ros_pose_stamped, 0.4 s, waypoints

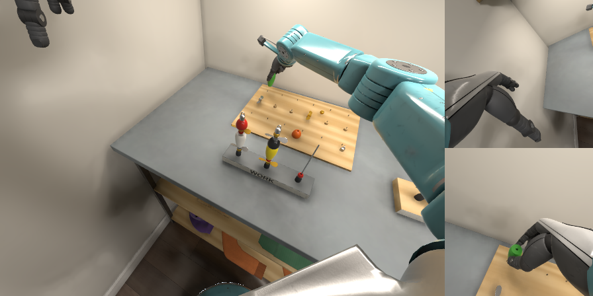R 740 -435 938, 33 18 -93, 52 -85 2, 13, tips 15 27 124, 15 66 125, 7 44 71. L 501 92 1245, 3 14 -99, -100 6 -2, 96, tips 15 12 123, 21 -106 124, 4 -106 125. Base. Head -19 50. Camera 153 -25 1328, 60 -21 -77, -33 -95 0
right_pose: {position: {x: 0.7405, y: -0.4346, z: 0.9376}, orientation: {x: -0.944, y: -0.269, z: -0.185, w: 0.042}}
right_gripper: {position: 0.0132}
right_thumb: {thumb_x: 0.0151, thumb_y: 0.0267, thumb_z: 0.1243}
right_index: {index_x: 0.0152, index_y: 0.0660, index_z: 0.1253}
right_middle: {middle_x: 0.0068, middle_y: 0.0438, middle_z: 0.0707}
left_pose: {position: {x: 0.5007, y: 0.0922, z: 1.2450}, orientation: {x: -0.685, y: 0.725, z: 0.039, w: 0.059}}
left_gripper: {position: 0.0960}
left_thumb: {thumb_x: 0.0152, thumb_y: 0.0120, thumb_z: 0.1231}
left_index: {index_x: 0.0212, index_y: -0.1057, index_z: 0.1242}
left_middle: {middle_x: 0.0041, middle_y: -0.1062, middle_z: 0.1253}
base: {forward: 0.0000, left: 0.0000, turn_left: 0.000}
head: {pan: -0.333, tilt: 0.880}

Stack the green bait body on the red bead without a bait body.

right_pose: {position: {x: 0.6734, y: -0.4168, z: 0.9734}, orientation: {x: -0.905, y: -0.381, z: -0.179, w: 0.067}}
right_gripper: {position: 0.0000}
right_thumb: {thumb_x: 0.0155, thumb_y: 0.0365, thumb_z: 0.1220}
right_index: {index_x: 0.0173, index_y: 0.0550, index_z: 0.1224}
right_middle: {middle_x: 0.0068, middle_y: 0.0439, middle_z: 0.0657}
left_pose: {position: {x: 0.5003, y: 0.0918, z: 1.2452}, orientation: {x: -0.685, y: 0.725, z: 0.039, w: 0.059}}
base: {forward: -0.0001, left: 0.0000, turn_left: 0.000}
head: {pan: -0.330, tilt: 0.880}
